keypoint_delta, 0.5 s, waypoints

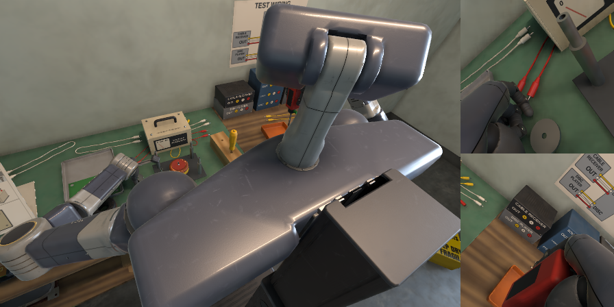R 278 468 743, 0 100 0, -49 0 87, 36, tips 16 13 124, 20 65 127, 4 64 126, -13 54 121, -28 56 109. L -329 780 559, 0 100 0, 44 0 -90, 33, tips 16 -14 109, 15 -80 109, 6 -43 74, -10 -40 66, -21 -39 59. Base. Camera 789, 6 73 68, 100 -8 0

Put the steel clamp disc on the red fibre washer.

R500499499493499513508499487t502536490i499478492m502487494r500500500 L500510500497500505501500496t501495497i501505498m500499500r500500500l500500500 B500500500
